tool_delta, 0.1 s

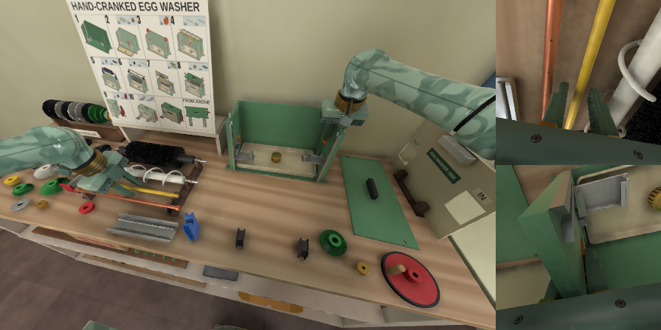R 269 316 448, 5 98 20, -98 1 19, 18. L -363 421 319, 24 96 16, 19 -21 96, 27. Base. Head 11 45. Camera 455, 0 71 71, 100 0 0

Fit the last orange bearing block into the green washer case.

R500500500500500500482 L500500500 B500500500
